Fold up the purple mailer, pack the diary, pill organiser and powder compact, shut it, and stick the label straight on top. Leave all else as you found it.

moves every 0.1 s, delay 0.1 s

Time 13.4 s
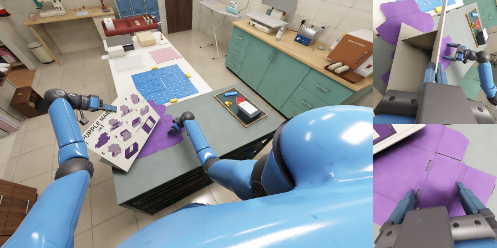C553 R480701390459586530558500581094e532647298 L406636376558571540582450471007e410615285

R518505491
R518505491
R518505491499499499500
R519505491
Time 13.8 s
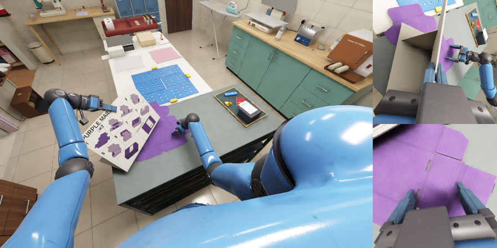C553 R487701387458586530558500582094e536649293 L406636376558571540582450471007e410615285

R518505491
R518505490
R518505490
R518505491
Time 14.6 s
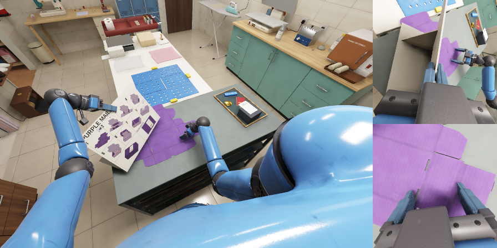C553 R500701381458586530557500582094e540652286 L406636376558571540582450471007e410615285

R503505498
hold
R503505497
R509505495
R515505492
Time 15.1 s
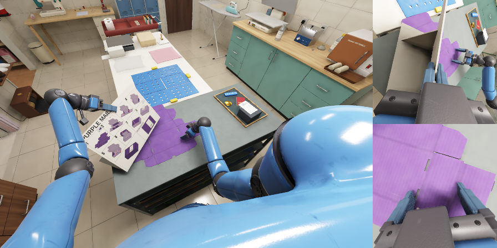C553 R501701381458586530557500582094e541652285 L406636376558571540582450471007e410615285

R518505490
R518505489
R518505490
R517505490
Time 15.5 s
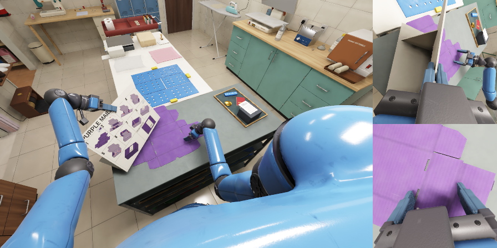C553 R508701377458586530558500582094e542653281 L406636376558571540582450471007e410615285

R518505490
R518505490
R518505490
R518505490
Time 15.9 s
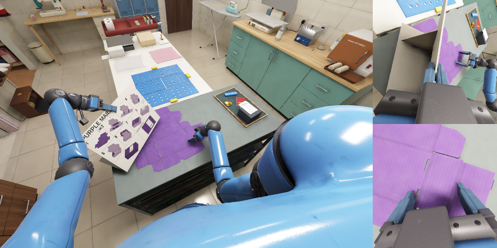C553 R514701374458586530558500582094e544653277 L406636376558571540582450471007e410615285

R518505490
R517505491499501499500
R517505491
R518505490
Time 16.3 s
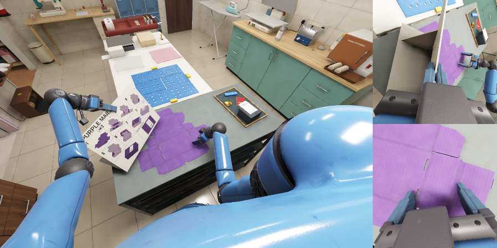C553 R521701371458586530558500581094e545654273 L406636376558571540582450471007e410615285

R518505490
R518505490
R518505491
R517505492
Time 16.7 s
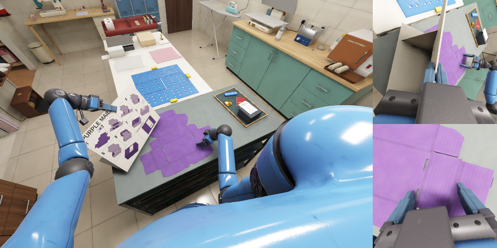C553 R529701367458586530558500581094e545654270 L406636376558571540582450471007e410615285

R511505495
R505505497
hold
hold
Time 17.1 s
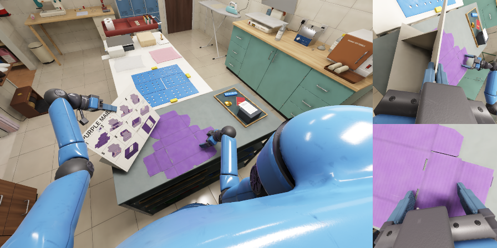C553 R531701367459586530558499581094e545654270 L406636376558571540582450471007e410615285

R509505498499501499500
R516505497
R519505497499502499500
R519505498
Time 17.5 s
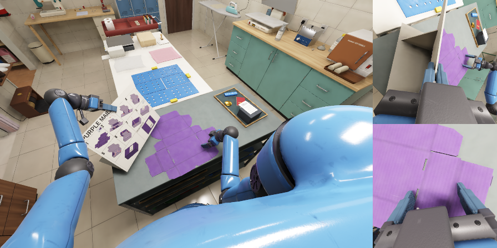C553 R536701366459586531560499580094e546654270 L406636377558571540582450471007e410615286

R519505498499502499500
R519505498499502499500
R520505497499502499500
R520505497499502499500
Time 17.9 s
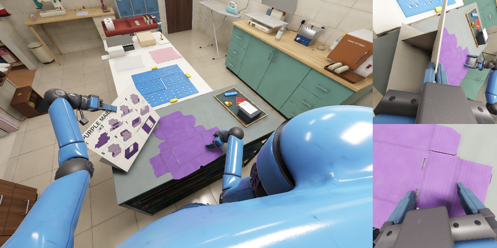C553 R544701365460586532562500579094e546654270 L406636376558571540582450471007e410615285

R519505498499502499500
R519505498499502499500
R519505498499502499500
R519505498499502499500
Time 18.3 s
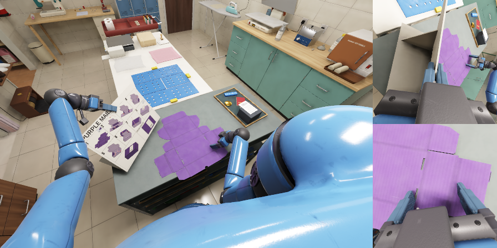C553 R551701365461586533564500577094e547654271 L406636377558571540582450471007e410615286

R519505498499502499500
R519505498499502499500
R519505498499502499500
R518505497499502499500
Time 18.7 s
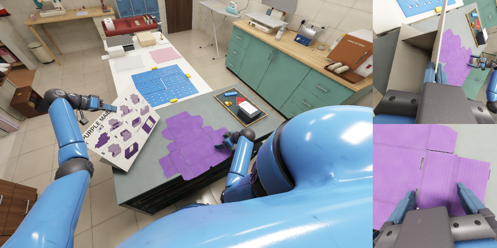C553 R558701364462586534566500575094e548654272 L406636377558571540582450471007e410615286

R512505498
R506505499
hold
hold
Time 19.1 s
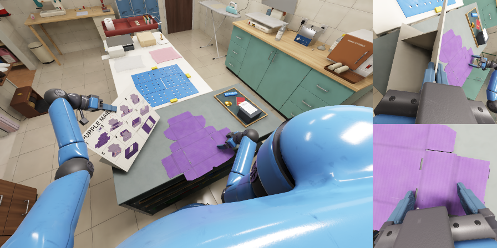C553 R561701364462586534566499575094e548654272 L406636377558571540582450471007e410615286

R502487499 L501512501
R502472499 L501524501
R501477501 L501521500
R499491500 L500512499500500500540
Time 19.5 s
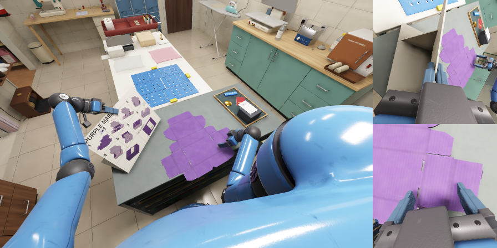C553 R561694363463587533567500575094e548654272 L406644377558571540582450471007e410616284

R499498499 L500505498500500500540
L500501498500500500540
L500500499500500500540
L500500500500500500527
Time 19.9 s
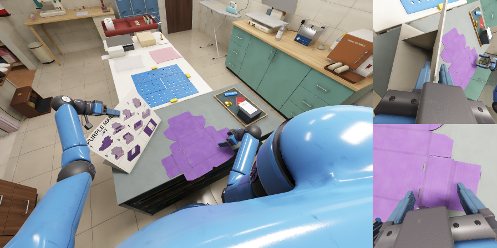C553 R561693364463587533566500575094e548654273 L406645376558571541582450471037e410617284

hold
hold
hold
L499497498500500500510
L491487493
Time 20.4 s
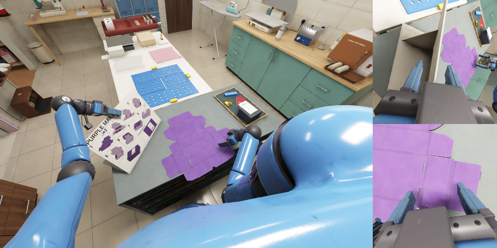C553 R561693363463587533566500575094e548654273 L406645376558571540582450471056e410617284

L482477487
L477472485
L478474485
L487485490
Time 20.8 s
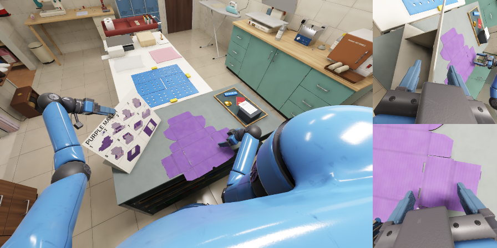C553 R561693363463587533566500575094e548654273 L398635371557571541582450471059e405615282

L496495497
hold
hold
L501500500
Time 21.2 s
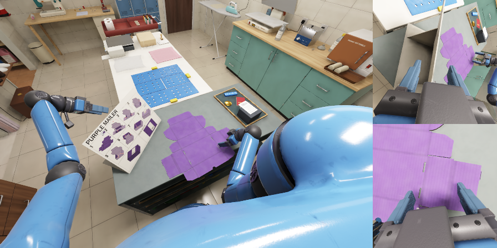C553 R561693363463587533566500575094e548654272 L395633369558571540582450471059e404614282

hold
R493499497499501500500 L503490495499498501534
R482500494496502498500 L507471489496495502500
R477501491495503497500 L511467480497492503500
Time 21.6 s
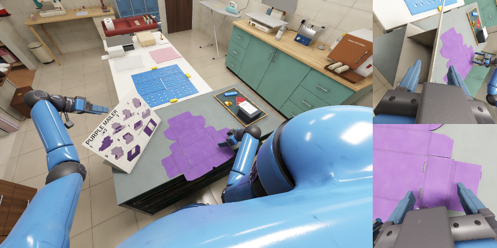C553 R557694362465588531568501574094e547654271 L397627367555573541584451476059e405615282

R477500491495503498500 L516481472502489502500
R479500492496503498500 L520494466506488501500
R478500492496503498500 L523498460507488500500
R474501491495503498500 L526499455507488499500
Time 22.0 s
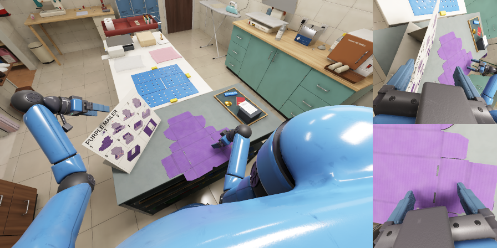C553 R548694359469591527571503571094e545654267 L404621355546572552588454486093e413631270

R472501491494503497500 L527500452506490498500
R472501490494503497500 L528501451505491497500
R473501490495503497500 L529502452504492496500
R473501490495504497500 L529504452502493496500
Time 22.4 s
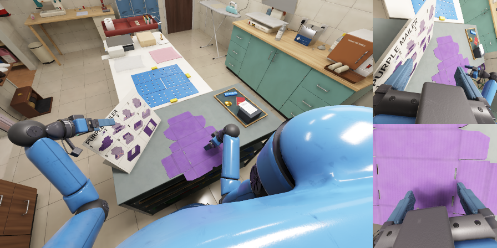C553 R536694355475594521574505567094e544654264 L416621334538565565588453497093e424645251

R473500491495504497500 L526515455499494498500
R473500491495503497500 L523529460495494501500
R472501491495503497500 L517544471490494505500
R472501491494504497500 L510554483484494509500
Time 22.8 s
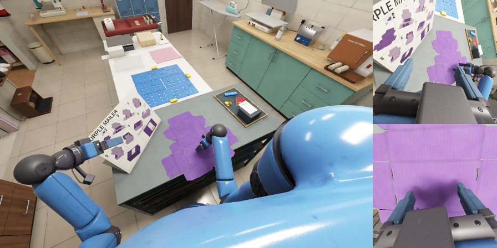C553 R522695350481597514579506561094e544654265 L427633315529570565588454510093e438653233

R473501491494504497500 L506560490480494510500
R472501491495503497500 L505561493478495508500
R472501491495503496500 L504560493477495506500
R472501491495504496500 L503559493477495505500
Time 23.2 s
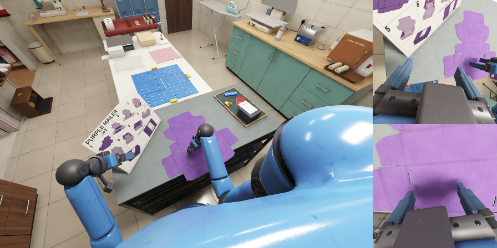C553 R511695346487599508582506557094e543654268 L430657311516588544591470527093e444654226

R472501491495504497500 L504558492477495504500
R473500491495504497500 L504557492478495503500
R473501490495503496500 L504556493481494503500
R473501491496503496500 L504554494485493504500
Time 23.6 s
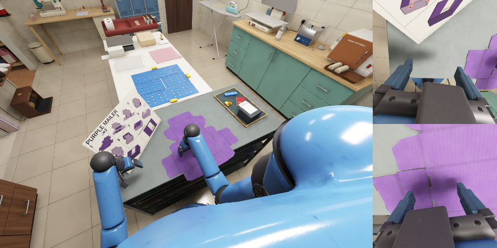C553 R499696342493600501586505551094e539653274 L431683308508599513590487542093e444654228

R482500494497503498500 L502536496492495504500
L501512498
L501501499500500500500
hold
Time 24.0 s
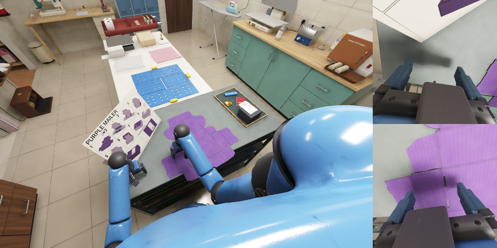C553 R493696340497600497588504548094e537653276 L432696306503600502587496548093e445654228

L500499500
hold
hold
L499499501
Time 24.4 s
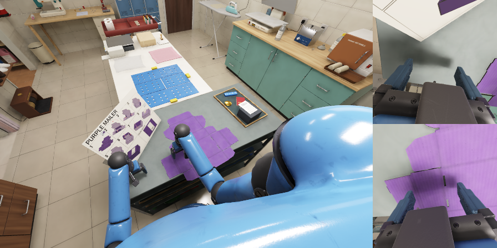C553 R493696340496600498588505548094e537653276 L432696307504600502587496548093e445654228

hold
hold
hold
B500499500
B498495500
